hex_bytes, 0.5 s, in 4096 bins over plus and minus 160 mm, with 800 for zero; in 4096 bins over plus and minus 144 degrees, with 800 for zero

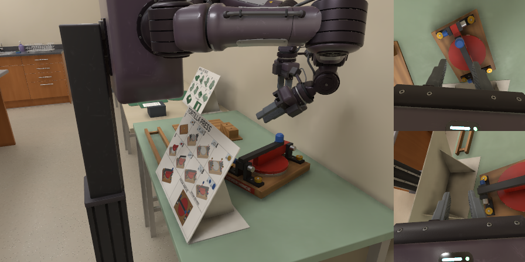R 205 299 865, -72 61 32, 67 50 55, 31. L 314 272 1038, 0 100 0, 16 0 -99, 46. Base. Camera 1396, -1 37 93, 100 2 0

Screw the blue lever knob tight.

done
